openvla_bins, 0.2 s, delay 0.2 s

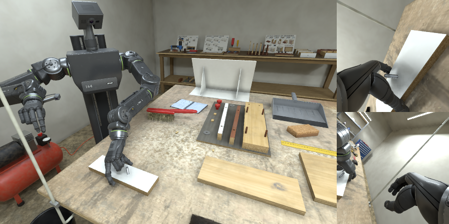R -435 58 593, 32 94 -8, 40 -21 -89, 21, tips 13 23 105, 20 56 106, 5 56 105, -8 34 56, -18 33 50. L -167 215 616, 40 89 21, 45 -39 80, 81, tips 13 11 103, 20 -89 104, 5 -89 105, -9 -34 55, -18 -33 50. Base. Camera 476, -3 -89 -45

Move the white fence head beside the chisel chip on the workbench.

128 128 128 128 128 128 66 128 128 128 128 128 128 128 128 128 128 128 128 128 128 128 128 128 128 128 128 128 237 128 128 128 128 128 128 128 129 128 128 128 128 128 128 128 128 128 128
